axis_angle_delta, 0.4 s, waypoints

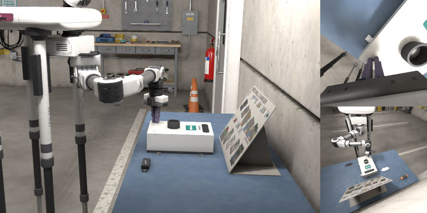R 546 81 101, 0 0 -100, 91 -41 0, 7. Base. Camera 1006 -1517 584, -26 94 -24, 96 27 1

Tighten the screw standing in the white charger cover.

position: 0.0 0.0 0.0; rotation: 0.00 0.01 -1.00 52.4; gripper: 0.0
